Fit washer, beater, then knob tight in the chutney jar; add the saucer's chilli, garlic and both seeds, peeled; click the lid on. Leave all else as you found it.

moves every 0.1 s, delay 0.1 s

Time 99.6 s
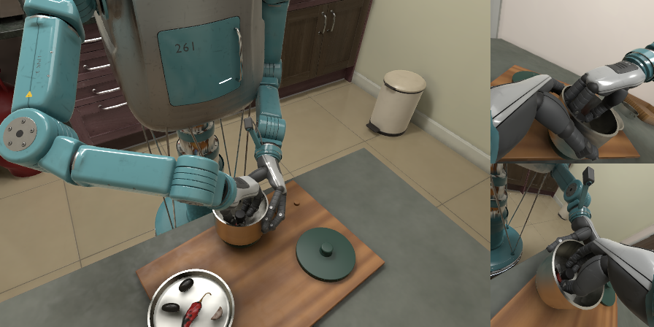C545 R498642353500600500567500574026t514526624i524568625m506567625e414591352 L503640354435534432428500569096t516522618i521398625m504401627e517627476

R502499502500444500500m500504501
R502499502500444501500
R501500502500444501500
R501500502500444501500e550478513
R500500502499444501500
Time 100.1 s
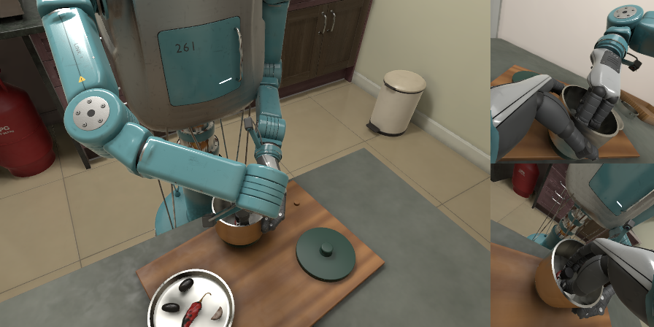C545 R499642353501600501471500596027t514526624i524568625m506568625e443583355 L502640354435534432428500569096t516522618i521398625m504402627e517627476

R500499501499444501500e533480513
R500499501499444501500
R500499500499447500500
R500500500500466500500 Lt496488503m500508500
R500500500500487501500m500499500
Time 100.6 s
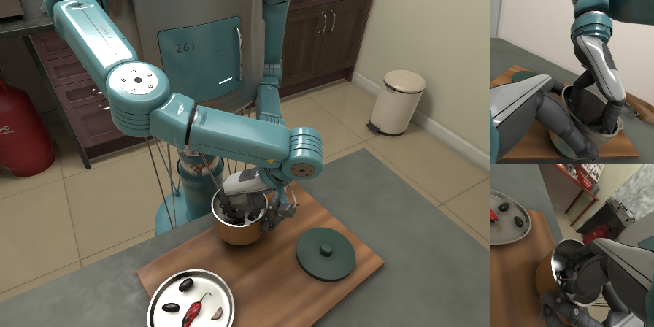C545 R499641354500600500404500528028t514526624i524568626m507571626e458574360 L502640354435534432428500569096t516522618i521398625m504402627e517627476

R500501500m500498500
Rt501501501i500497500m500497500
Rt501504501i500495500m500494500
Ri500495500m500494500
Rt500506500i500499500m500494500
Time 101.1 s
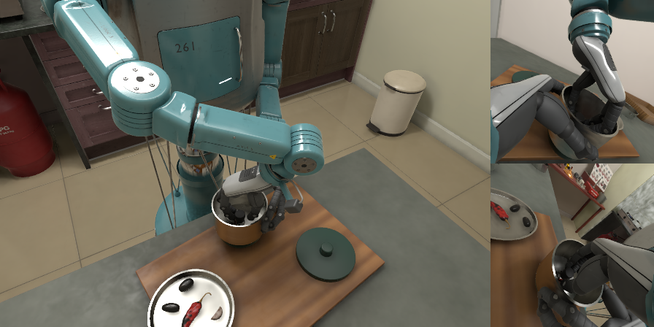C545 R499641354499600500403499523023t515528625i524566626m507566626e459574360 L502640354435534432428500569096t515522618i521398625m504402627e517627476

Rt500506500m500494500
Rt500506499m500499499
Rt500504499i500496499m500497498
Rt501513495i499491497m499492496
Rt502522492i498486496m499487495
Rt502519493i498488497m499488496
R500499500500502500500t502517494i498490497m500490496
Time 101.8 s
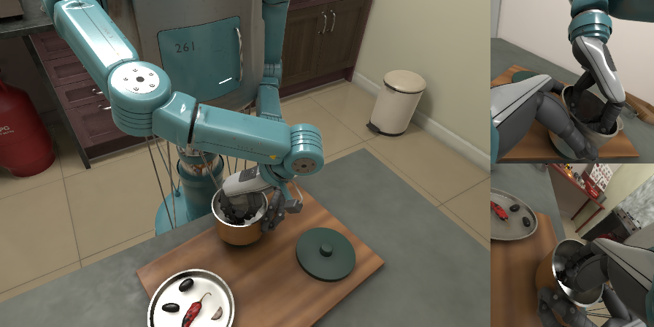C545 R499642354500600500403500524014t515534624i524564625m506562625e459574360 L502640354435534432428500569096t515522618i521398625m504402627e517627476

R500500500500519499500e499499498
R500500499500539499500
R500500499500549500500t503520493i498489497m499490496
R501500501500551500500t507522491m499487494
R501500501500552500500t511525490i498489496m499485493
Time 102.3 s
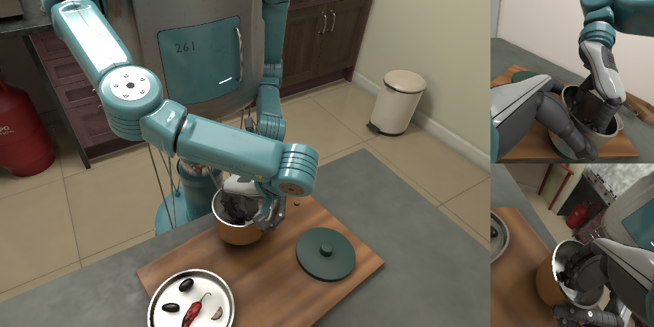C545 R499642353500600500431500572013t509534624i524562625m507562626e456575359 L503640354435534432428500569096t515522618i521398625m504402627e517627476

R500499501501550499500e463509482
R500499500501533500500t514523491i497489496m499487494
R500499500500513500500t517523491
Ri496489496m499491496
hold
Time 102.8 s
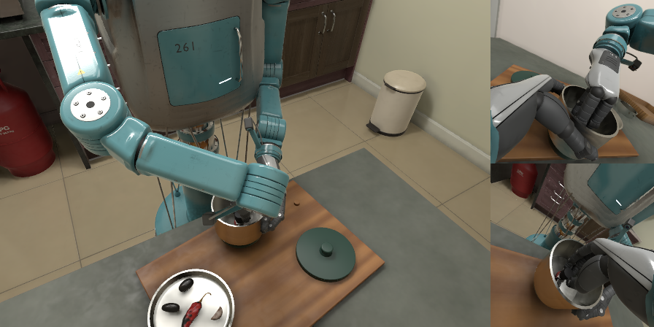C545 R499642354500600500482500598008t507537623i525561625m507558624e443579353 L502640354435534433428500570096t515522618i521398625m504402627e518627476

R500499500500502500500t518523491i497488496
R500499500500512500500
R499499499500525500500t518523490i497486495m499495498
R498499499500531500500
R497499500500531500500t516521491m500498499e465505492
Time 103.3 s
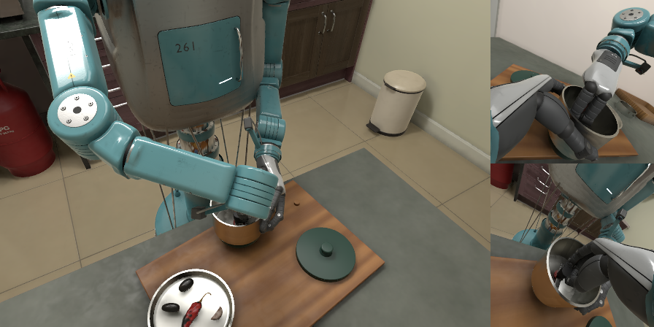C545 R499642353500600500506500600003t510538623i524562625m506551621e439580352 L502640354434534433428500570096t515523618i522399626m505402627e517627476

R497499501500521500500t506521492i498486496m500496499
Lt498487504i499510502m500506500
Rt505521491 Li499508502
Rt507521491i498487495m499495498
R497500501500502500500
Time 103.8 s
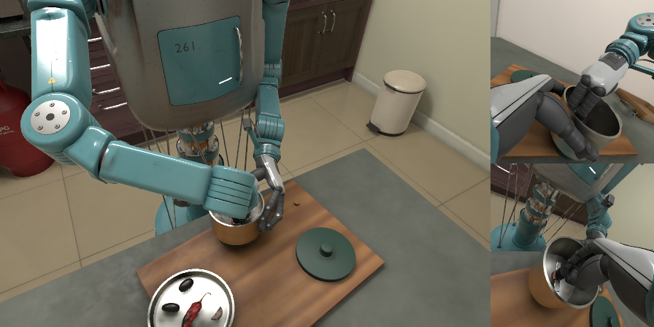C545 R499641353500600500530500595000t511541622i524559625m506551622e430582350 L501640354435534433428500569096t516524617i521401626m504404627e517626476

R497500501500517501500
R497500501500535501500t507521491
R497500501500545500500m500494497
R497501502501545500500i497489496e458501499
R498501503501530500500
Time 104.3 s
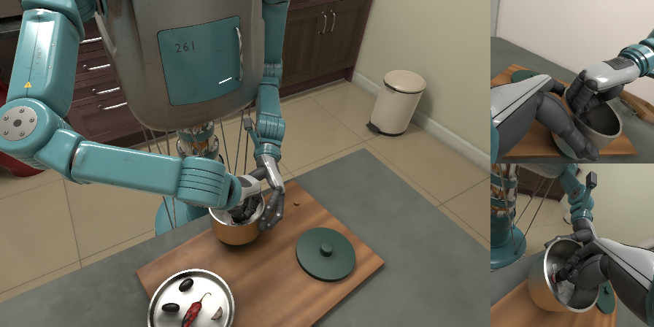C545 R499641353501600499573500568000t509545621i524556624m506553624e417584349 L502640355434534433428499570096t516523618i521401626m504404627e517626476

R498501503501512501500t509517493
Ri498490496m499491495
hold
R499501503
R500500500 Lt496487503
R501498498t509517493m500490495
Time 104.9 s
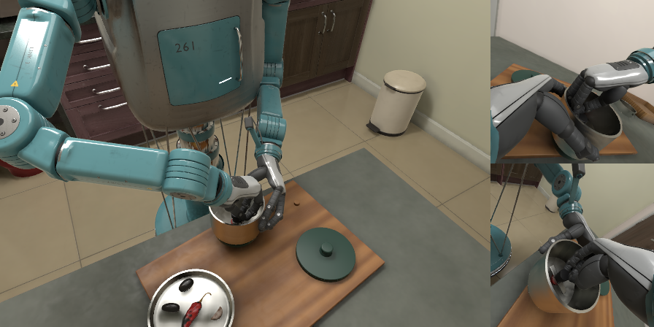C545 R499641353502600500584498554000t509546621i524555624m505554624e410584349 L502640355434534433429499570096t516523618i521401626m504404627e518626476

R500492498500501502500t508511495i498493497m500493496
R498485499500503502500t506499501i499498500m501499499 Lt496488504i500506501m500504500
R497481501500507502500t505491503i500503501m501504501 L501501500t497496502i500502501m500502500
R497482502500512501500t503489503i500505502m501504501 L501500501t500501500i499500500m500499500
R498483500500516500500t501492502 L499499501t501502499i499500500
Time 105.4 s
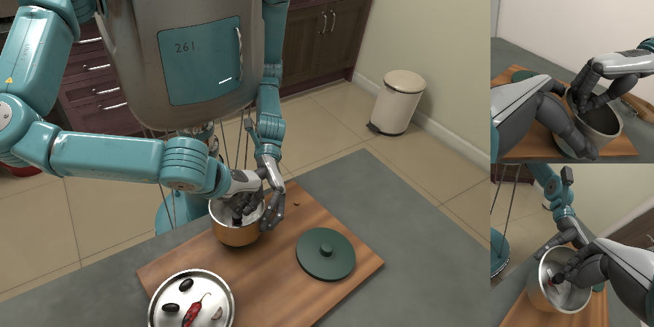C545 R499635352500600500588500548000t515542623i524555625m506556625e409581348 L502640354435535432428500569096t516523618i521400626m504403627e517626476

R498484500500517500500 L498499501t499502498i500499499m500498500
R498484501500518500500 L498499502t502502498i500498499m500498500
R498484501500518500500 L498500502t500504497i500493497m500493500
R498484500500517500500 Lt499508493i501481490m500483493
R499486500501515500500 Lt499510491i501474483m500475486
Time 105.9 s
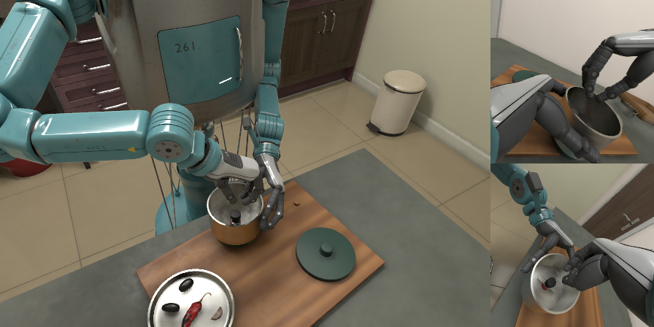C545 R498626352500600499598500517007t515536624i523558625m506558625e403578347 L501640355435534432428500569096t517528615i521398625m504398627e516626477

R499492500501510500500 Lt499507493i500477483m500477484
L501499501i500485488
R500500500 L505497505i500494495m500492493
L510494511
L515491517
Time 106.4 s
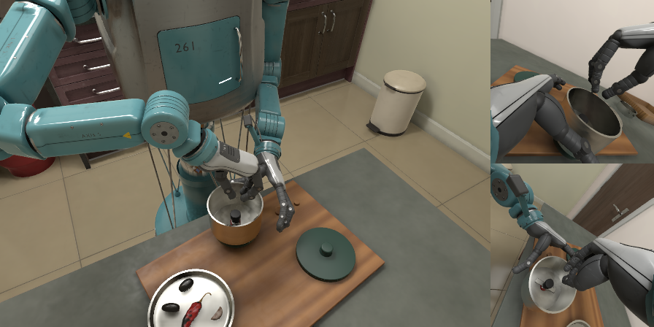C545 R497623352500600500600500505007t515536624i523558625m506558625e401577347 L503639357435534432428500569096t515536607i521371607m504371609e516626478

L518488521
L521486521500500499500
L524486518501501497500e529496517
L529487511503503494500
L533487503504504490500
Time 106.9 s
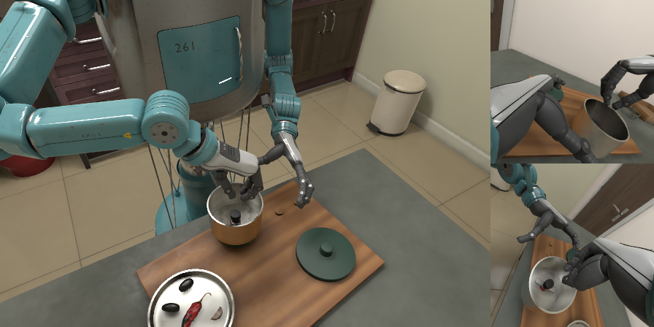C545 R497623352500600500600500506007t515536624i523558625m506558625e401577347 L514632367436538433428502570096t515536607i521371607m504370608e527625488

L536486497504505486500
L538486494505505484500
L540486493506505484500
L539486493506505484500
L539487493506505484500
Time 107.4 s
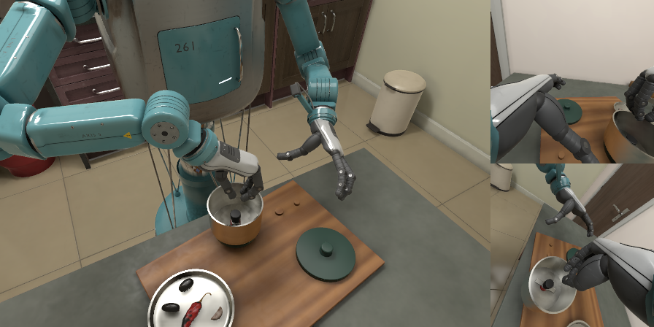C545 R497623352500600500600500506007t515536624i523558625m506558625e401577347 L535626365443560443437513577096t515536607i521371607m504370608e552619483

L538488494506505484500
L531489495505505487500
L522492496503504491500
L512496498501502495500
L504499500501500498500
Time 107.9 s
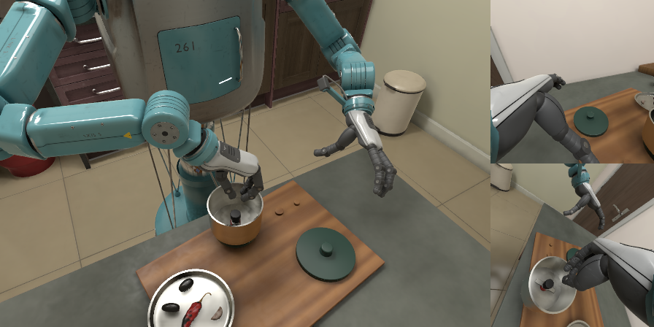C545 R497623352500600500600500506007t515536624i523558625m506558625e401577347 L551621363455576453448520583096t515536607i521371607m504370608e570608476

L500500500
hold
hold
Rt500495501i501506502m500498498
Rt499482502i499521503m499489487
Rt500466501i496536501m499483468
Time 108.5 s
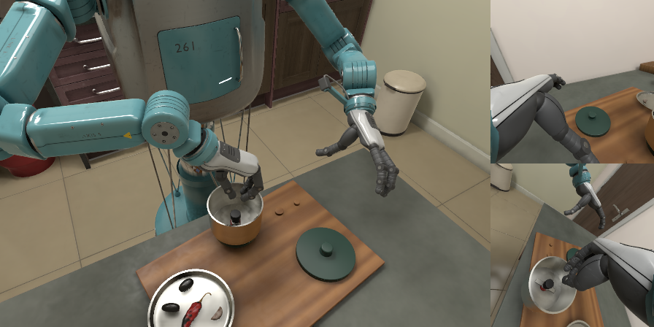C545 R497623352500600500600500506008t515535625i524559626m506558625e401577347 L552621363456577454448520583096t515536607i521371607m504370608e571607475

Rt501460499i493539497m499489459
Rt501468496i494528495m501496467
Ri495514496
Rt500493498m501500494
Rm500501496
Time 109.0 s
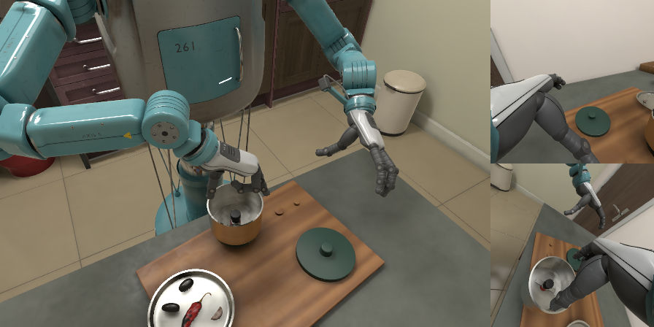C545 R497623352500600500600500506068t515490624i517604625m506542579e401577347 L552621363456577454447520583096t515536607i521371607m504370608e571607476

hold
Rt500507502i500498501m500501498
R497500494496502501500t500513502i500492502
R494501486492505502500t500516501i500489502
R491501479489509503500i500488501e495494499
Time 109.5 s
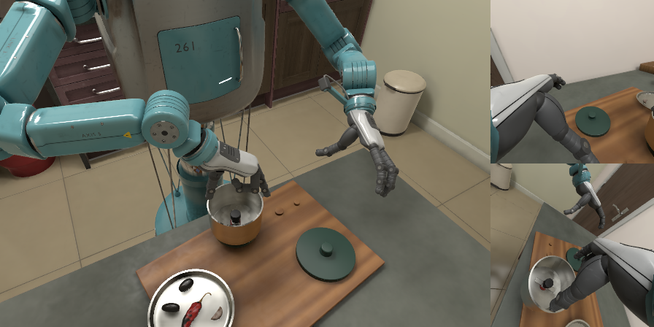C545 R497623351500600498600500504064t516494625i515603625m506543575e401576347 L552621363456577454447520583096t515536607i521371607m504370608e571607476

R489501475487511503500t500509500i500489500e495494499
R488502473486511503500t500510500i500490500
R489504472485511503500t500514500i500490500
R488506472485511503500i500489500
R488508472485511503500t500509500i500490500
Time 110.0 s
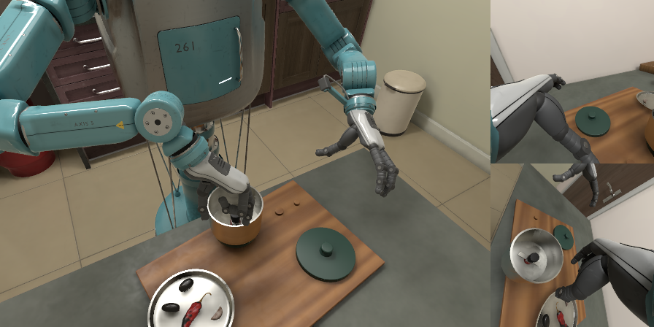C545 R491624337492597475599504485037t516513625i515585626m506543575e399575347 L552621363456577454447520583096t515536607i521371607m504370608e571607476

R489510473485511503500t500508500i500489500
R491512475486510503500t500501499i500497499
R491515478488509503500t501510498i501488498m500500498
R492517479489509503500t500502500i500496500m500500499
R492521478488509503500t500505499i500494499
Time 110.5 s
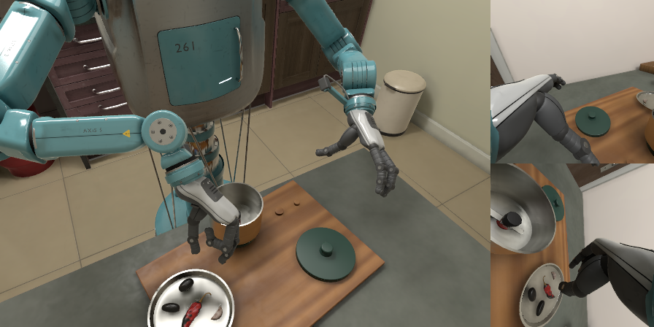C545 R485630322480587454594503465019t516523624i516571625m506543574e399579348 L552621363456577454447520583096t515536607i521371607m504370608e571607476

R491525478488509503500t499497501i499502501m500500501
R493523484491506502500t499499500i499501500e506511504
R496518491495503501500e504506502
R499510497
R500504500
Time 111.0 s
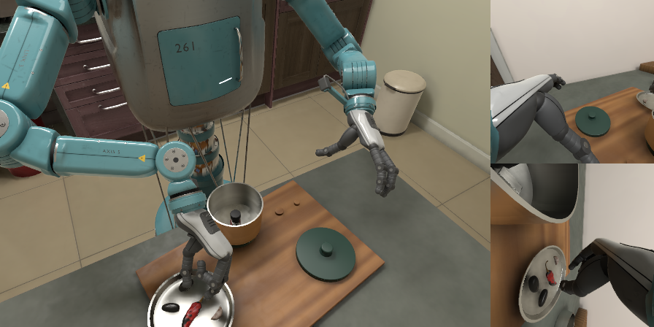C545 R481640312469577443588500453016t515525624i515569625m506543574e403585351 L552621363456577454447520583096t515536607i521371607m504370608e571607475

hold
hold
R498505496
R496511492
R495517491
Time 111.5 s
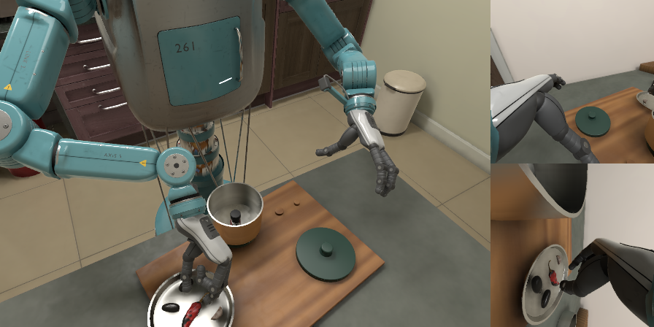C545 R480643311469577443588500453016t515525624i515569625m506543574e403586351 L552621363456577454447520583096t515536607i521371607m504370608e571607475

R495520492t500502500i500498500
R497517496
R499512498t500504499i500496499m500500497
R500507500t500499500i500500501m500500501
Rt500503500i500497500m500500499
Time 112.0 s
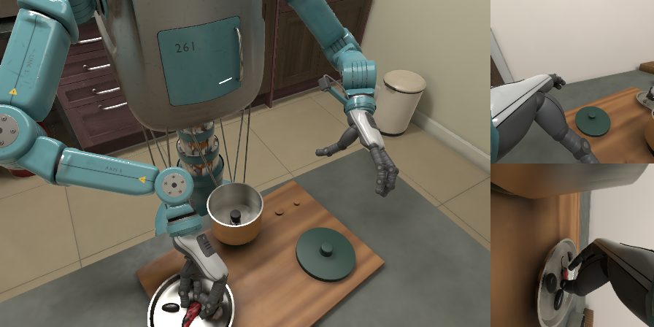C545 R478651308469576443588500453012t515528624i515566625m506543573e403589353 L552621363456577454447520583096t515536607i521371607m504370608e571607475

Rt500499501i500500501m500500502
Rt500502500i500497499m500501500
Rt500503500i500495499m500500498
Rm500500497
Rm500500497
Rt500502500i500498500m500500497
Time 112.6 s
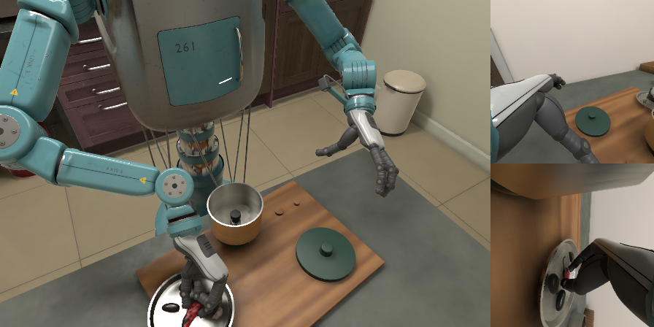C545 R478652309469577443588500453008t515530624i515562625m506543572e403589353 L552621363456577454447520583096t515536607i521371607m504370608e571607475

hold
Rt500503499
Ri500497499
R500499499
R500497499
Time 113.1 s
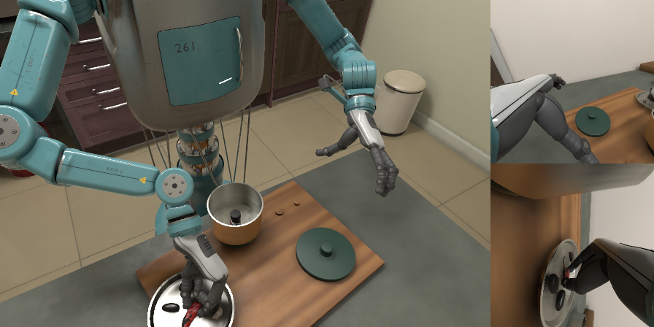C545 R478652309469577443588500453006t515531624i515561625m507543569e403589353 L552621363456577454447520583096t515536607i521371607m504370608e571607475

R500492500
R500487502
R502477506503500498500
R505467512506500495500
R507460519509500493500e490481493
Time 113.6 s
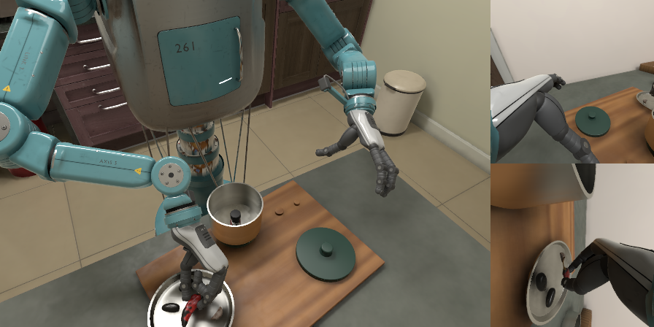C545 R479643310472579446588499453006t515531624i516561625m507543569e401587352 L552621363456577454447520583096t515536607i521371607m504370608e571607475

R508459523512499491500e490480493
R509462524512499491500e491484495
R508467524511499492500e494488496
R508471523511499492500
R509476524513499491500t501503500m500500499
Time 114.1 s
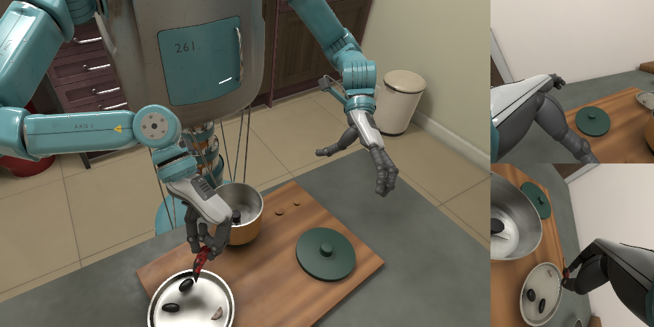C545 R484624323486592462589495454006t515531624i516561625m507543569e397578349 L552621363456577454448520583096t515536607i521371607m504370608e571607476

R509481526513499490500
R510486528514499489500
R510490529514499489500
R510494529514499489500
R510498529514499489500t500503499i500497499m500500499
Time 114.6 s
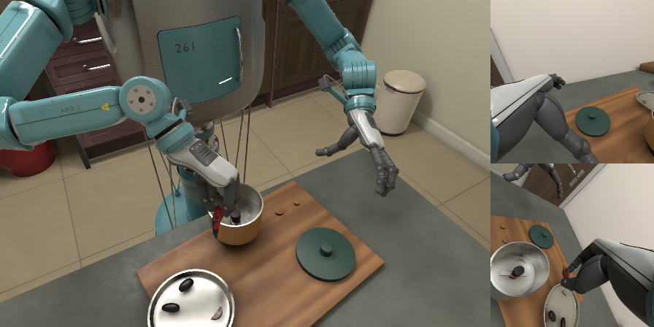C545 R490616339505599486588489454006t515531624i516561625m507543568e394577349 L552621363456577454447520583096t515536607i521371607m504370608e571607475

R510500528515499489500
R510501527514499490500
R510503526513499490500
R509507523511499491500
R507514518508499493500
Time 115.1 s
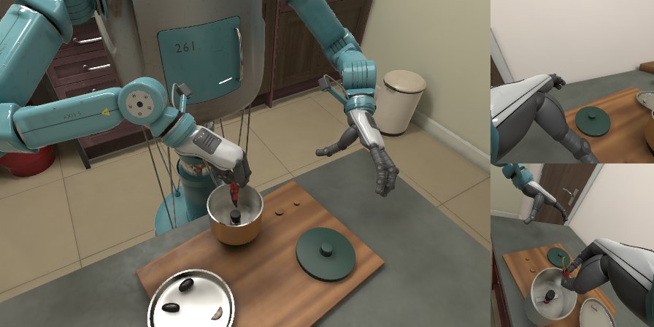C545 R496616355524596512586484452006t515531624i516561625m507544567e391582352 L552621363456577454447520583096t515536607i521371607m504370608e571607476

R506522511505500496500e499511506
R504527506
R503529503
R503528502
R503523501
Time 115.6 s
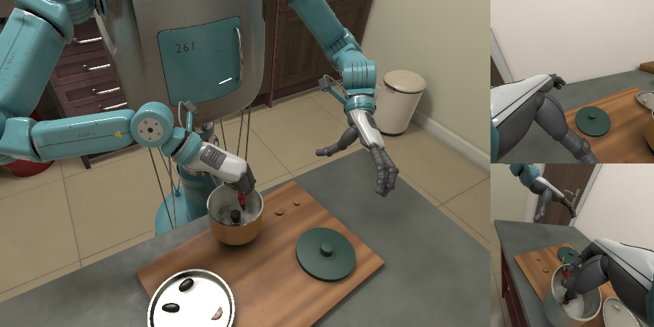C545 R499629360529594518585483451006t515531624i516561625m507544567e391589356 L552621363456577454447520583096t515536607i521371607m504370608e571607475

R502517501
R501509501
hold
hold
Ri500498500
Rt500501500i500499500
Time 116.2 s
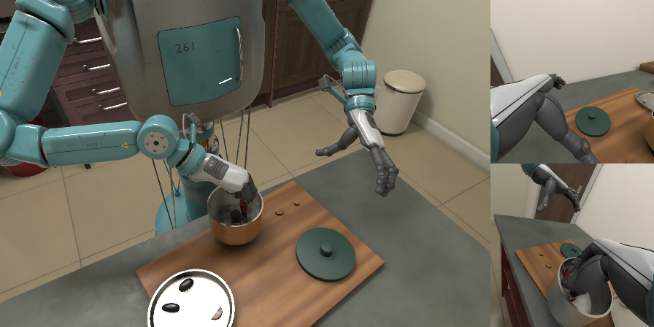C545 R500635360529594518585483451006t515531624i516561625m507544567e392593358 L552621363456577454447520583096t515536607i521371607m504370608e571607475

Rt500499500i500501500
Rt500498500
Rt500498500i500502500
Rt500498500i500502500
Rt500498500i500503500m500500501
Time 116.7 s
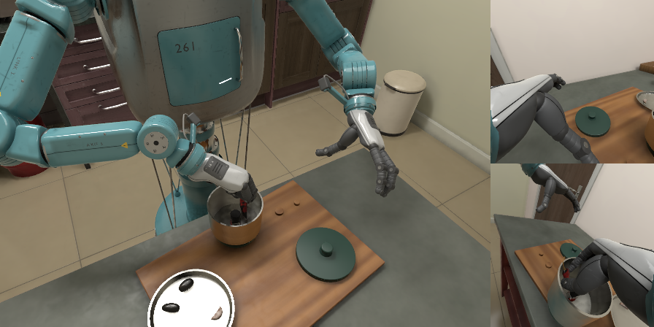C545 R500635360529594518585483451008t515529624i516562625m507543567e392593358 L552621363456577454447520583096t515536607i521371607m504370608e571607475

Rt500498500i499503500m500499503
Rm500499504
Ri499502500
Rt500499500m500500502
Rm500500502
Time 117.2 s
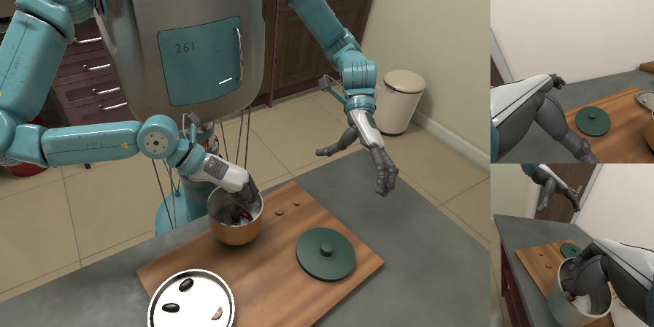C545 R500635360529594518585483451012t515527624i515566625m507542571e392593358 L552621363456577454447520583096t515536607i521371607m504370608e571607475

hold
R500499500m500501502
R499493499
R498486499
R497478498m499501501
R496473498
R496476498
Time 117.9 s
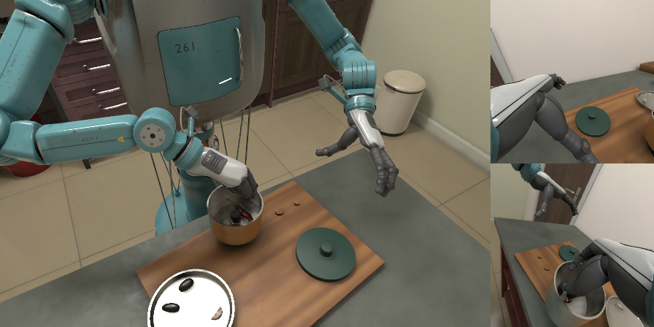C545 R499629360529594517585483451013t515527624i515567625m507543574e391590357 L552621363456577454447520583096t515536607i521371607m504370608e571607475

R497483498
R499491498
hold
R500500500
hold
Ri500501500
Rt500496501i501506502m500500504
Rt500484502i501516502m499504521
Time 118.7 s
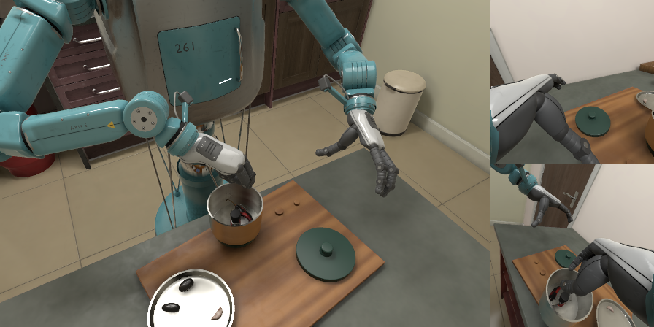C545 R498622359529594518585483451014t515527624i515567625m506544574e390587355 L552621363456577454447520583096t515536607i521371607m504370608e571607476

Rt500471501i503526501m499525542
Rt501469499i507530498m500548544
Rt501475497i505520498m501557529
Ri506512497m501537509
Ri503505499m501520501
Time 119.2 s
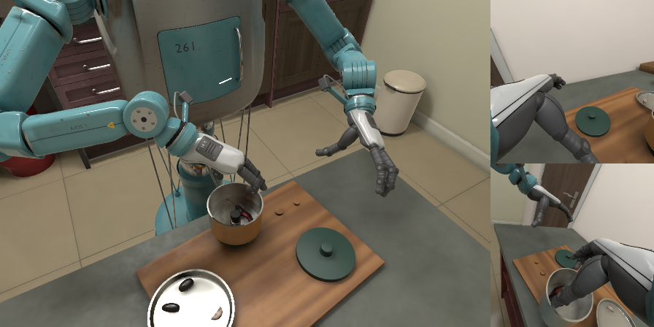C545 R498622359529594518585483451085t515493625i521601626m505586625e390587355 L552621363456577454447520583096t515536607i521371607m504370608e571607475

hold
hold
hold
hold
R498500492500500501500t500507501i500494501m500498499
R497501481499501503500t500513501i500489501m500492499
